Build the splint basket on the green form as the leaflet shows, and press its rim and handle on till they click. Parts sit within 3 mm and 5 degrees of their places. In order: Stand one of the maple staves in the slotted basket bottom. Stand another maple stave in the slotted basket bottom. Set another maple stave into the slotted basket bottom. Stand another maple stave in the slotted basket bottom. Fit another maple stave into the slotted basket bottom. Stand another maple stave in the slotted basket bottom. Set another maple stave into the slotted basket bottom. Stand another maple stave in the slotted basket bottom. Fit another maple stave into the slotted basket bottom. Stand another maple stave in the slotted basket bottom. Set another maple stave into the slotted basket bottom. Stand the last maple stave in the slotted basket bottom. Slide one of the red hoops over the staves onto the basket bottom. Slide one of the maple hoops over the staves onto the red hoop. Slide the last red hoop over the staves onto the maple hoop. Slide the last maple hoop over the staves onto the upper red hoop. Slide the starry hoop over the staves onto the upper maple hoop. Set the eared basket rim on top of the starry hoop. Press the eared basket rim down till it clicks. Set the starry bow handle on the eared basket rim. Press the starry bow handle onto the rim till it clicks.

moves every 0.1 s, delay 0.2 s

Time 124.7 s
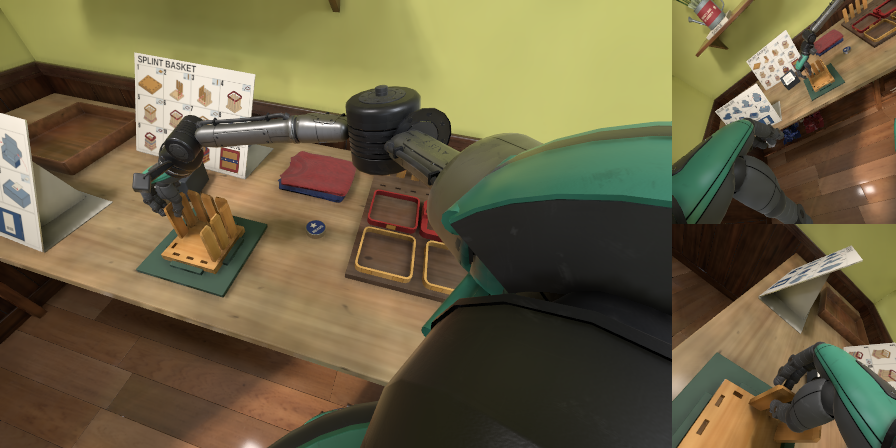C547 R408611361497600500404497528017t515531624i524563626m506563625r490540561l478539556e514546337 L355520212500600499491499400096t515512623i521394624m504394625r487393622l472396602e398523147 E456545

R525466509500507500500r500500502l500500502e527480509
R539477515499510499500r500500502e536483509
R548489518499512499500r500500502e544490506
R552495520499513499500e547494503
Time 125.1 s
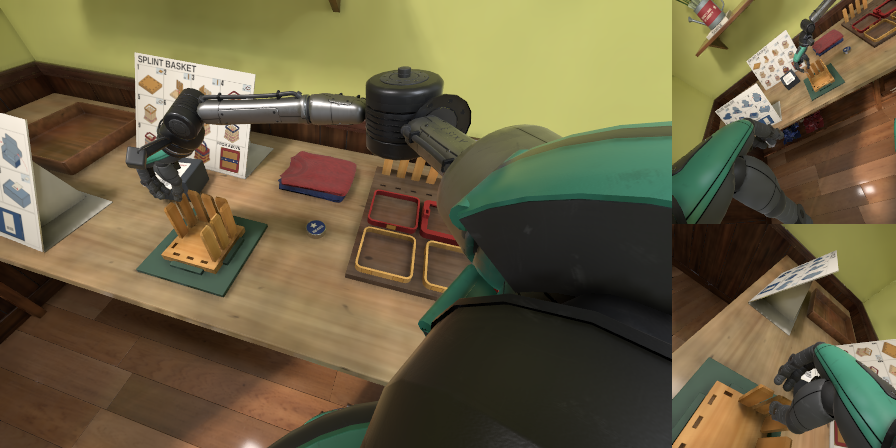C547 R413599363496600501406496533020t515529624i524564626m506564625r490540564l479539558e521540340 L355520212500600499491499400096t515512623i521394624m504394625r487393622l472396602e398523147 E456545

R551493520500514500500
R552495519499514499500
R551494519499514499500
R551495519499513499500
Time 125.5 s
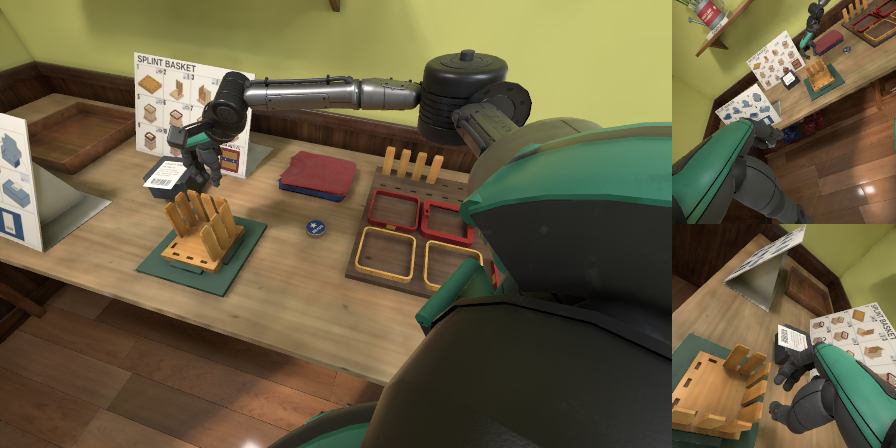C547 R433595371496600501414496550020t515529624i524564626m506564625r490540566l479539559e539536342 L355520212500600499491499400096t515512623i521394624m504394625r487393622l472396602e398523147 E456545

R551496519500513500500
R552496520500514500500
R551495520500514499500
R551495519499513499500
